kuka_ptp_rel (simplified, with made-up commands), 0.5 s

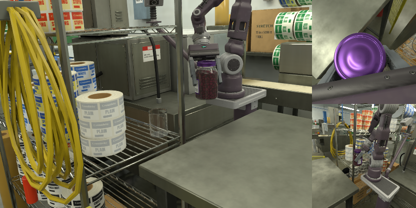R joints 35 -15 10 143 45 53 -106, 301 31 192, 34 42 -84, 79 -62 0, 82. Camera 1137 687 418, -63 -72 -28, -74 67 -6

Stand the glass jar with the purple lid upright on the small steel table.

PTP_REL {A1 -13.61, A2 6.72, A3 17.86, A4 -5.75, A5 4.12, A6 -6.60, A7 6.50}
GRIP(67.8)
